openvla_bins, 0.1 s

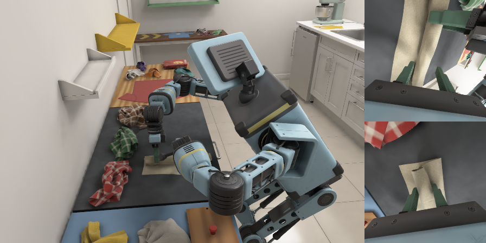R -115 166 1338, 5 97 25, -4 -25 97, 35. L -4 153 1294, -3 28 96, -7 -96 27, 55. Base. Camera 1600, -4 -88 -46

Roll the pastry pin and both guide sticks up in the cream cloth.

128 128 128 128 128 128 71 128 128 128 128 128 128 128 128 128 128
